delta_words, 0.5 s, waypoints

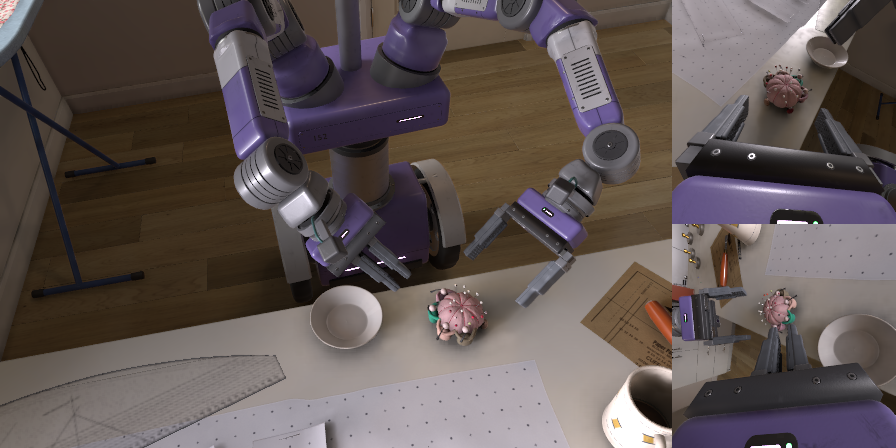R 34 593 437, 66 72 -19, -70 51 -51, 13. L 185 630 458, -69 57 -44, -55 -1 84, 94. Camera 695, -6 74 67, 100 8 0

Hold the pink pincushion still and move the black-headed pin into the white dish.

R right 4 down 4 near 2 tipaway 0 L left 4 down 2 near 4 tipaway 0
